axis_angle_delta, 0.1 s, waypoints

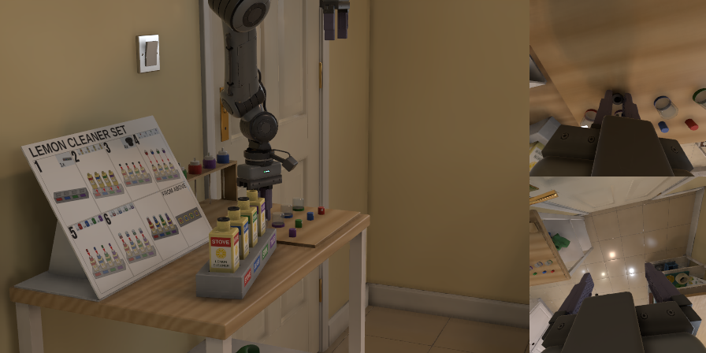R 348 -394 410, 0 0 -100, 0 -100 0, 94. L 308 209 27, 0 0 -100, -40 -92 0, 21. Base. Camera -477 1834 505, 42 -88 -21, -90 -43 -1

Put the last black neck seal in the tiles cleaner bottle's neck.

right position: 0.0 0.0 -0.1
left position: -0.7 1.8 7.6; rotation: -0.46 0.89 0.04 0.5; gripper: 1.1
base: 0.0 0.0 0.0
